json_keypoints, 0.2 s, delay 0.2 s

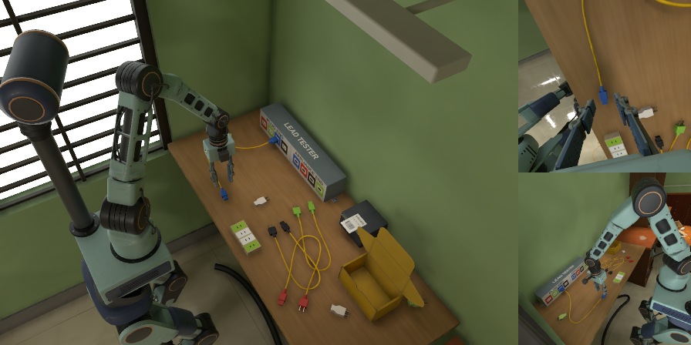R 407 152 84, -1 -9 -100, 99 -12 0, 44. Base. Camera -63 -806 1378, 35 54 -76, 85 -53 1
{"arm": {"points": [408.9, 163.8, 203.0, 375.7, 156.4, 83.6, 438.9, 148.6, 83.5]}, "base": [0.0, 0.0, 0.000]}

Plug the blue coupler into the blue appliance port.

{"arm": {"points": [400.9, 158.4, 171.1, 366.3, 153.1, 52.0, 428.7, 140.6, 51.4]}, "base": [0.2, 0.0, 0.000]}
